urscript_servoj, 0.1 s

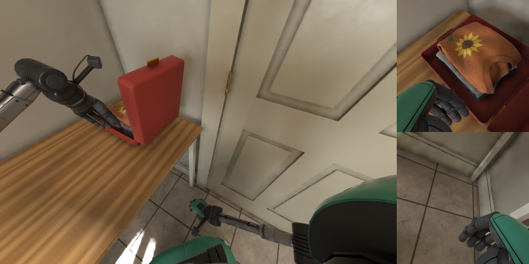R joints 10 25 -56 67 -4 -19 44, 313 -103 430, -12 4 -99, 92 39 -9, 59, tips 15 10 124, 21 84 126, 4 84 125, -13 85 121, -27 86 109. L joints 66 40 -46 97 56 -91 75, 575 141 944, -16 -44 -88, -86 -38 35, 35, tips 15 -22 124, 21 -71 126, 4 -72 126, -12 -72 122, -27 -74 109. Torso joints 227. Base. Head -17 38. Camera 147 -27 1279, 66 -23 -72, -29 -96 4
servoj([0.1710, 0.4277, -0.9739, 1.1736, -0.0643, -0.3392, 0.7609]) # right
rq_move(97) # right
set_thumb([0.015, 0.010, 0.124]) # right
set_index([0.021, 0.084, 0.126]) # right
set_middle([0.004, 0.084, 0.125]) # right
set_ring([-0.013, 0.085, 0.121]) # right
set_little([-0.027, 0.086, 0.109]) # right
servoj([1.1486, 0.6896, -0.8058, 1.6919, 0.9860, -1.5813, 1.3006]) # left
rq_move(162) # left
set_thumb([0.015, -0.022, 0.124]) # left
set_index([0.021, -0.071, 0.126]) # left
set_middle([0.004, -0.072, 0.126]) # left
set_ring([-0.012, -0.072, 0.122]) # left
set_little([-0.027, -0.074, 0.109]) # left
set_torso([0.227])
set_base([0.000, 0.000, 0.0000])
set_head([-0.3010, 0.6603])

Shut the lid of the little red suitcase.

servoj([0.1734, 0.4277, -0.9765, 1.1710, -0.0606, -0.3380, 0.7600]) # right
rq_move(96) # right
set_thumb([0.015, 0.009, 0.124]) # right
set_little([-0.027, 0.087, 0.109]) # right
servoj([1.1364, 0.7040, -0.7978, 1.7248, 0.9732, -1.5724, 1.3296]) # left
set_thumb([0.015, -0.021, 0.125]) # left
set_index([0.021, -0.072, 0.126]) # left
set_middle([0.004, -0.073, 0.126]) # left
set_base([0.000, 0.000, 0.0002])
set_head([-0.2984, 0.6613])
